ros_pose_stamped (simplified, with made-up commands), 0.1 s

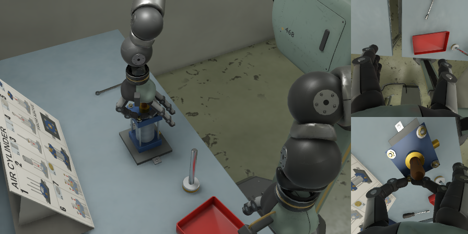R 549 -134 158, 0 0 -100, -89 46 0, 5, tips 0 -12 129, 23 92 137, 0 11 131, -23 91 138. L 536 401 340, 0 0 -100, 0 -100 0, 126, tips 0 76 145, 23 -74 147, 0 -74 147, -23 -74 147. Base. Camera 866 606 996, -35 -60 -72, -88 47 4
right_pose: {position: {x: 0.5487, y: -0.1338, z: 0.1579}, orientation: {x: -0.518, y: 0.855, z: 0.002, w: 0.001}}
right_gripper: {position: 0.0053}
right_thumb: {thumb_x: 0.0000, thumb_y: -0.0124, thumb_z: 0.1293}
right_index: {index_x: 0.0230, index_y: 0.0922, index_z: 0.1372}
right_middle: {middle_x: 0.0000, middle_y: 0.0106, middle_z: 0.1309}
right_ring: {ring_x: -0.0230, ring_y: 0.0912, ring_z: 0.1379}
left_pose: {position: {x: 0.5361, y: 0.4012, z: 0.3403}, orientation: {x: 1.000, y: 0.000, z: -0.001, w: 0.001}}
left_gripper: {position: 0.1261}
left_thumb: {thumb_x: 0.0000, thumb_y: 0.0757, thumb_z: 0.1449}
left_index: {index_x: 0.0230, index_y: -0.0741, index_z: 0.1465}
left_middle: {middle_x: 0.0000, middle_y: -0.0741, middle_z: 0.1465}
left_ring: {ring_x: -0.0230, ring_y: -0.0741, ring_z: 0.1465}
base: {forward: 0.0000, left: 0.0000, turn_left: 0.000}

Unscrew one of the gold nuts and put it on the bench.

right_pose: {position: {x: 0.5488, y: -0.1334, z: 0.1571}, orientation: {x: -0.698, y: 0.717, z: 0.002, w: 0.000}}
right_gripper: {position: 0.0000}
right_thumb: {thumb_x: 0.0000, thumb_y: -0.0044, thumb_z: 0.1253}
right_index: {index_x: 0.0230, index_y: 0.0852, index_z: 0.1412}
right_middle: {middle_x: 0.0000, middle_y: -0.0004, middle_z: 0.1249}
right_ring: {ring_x: -0.0230, ring_y: 0.0852, ring_z: 0.1419}
left_pose: {position: {x: 0.5364, y: 0.4014, z: 0.3404}, orientation: {x: 1.000, y: 0.000, z: -0.001, w: 0.001}}
base: {forward: 0.0000, left: 0.0001, turn_left: 0.000}
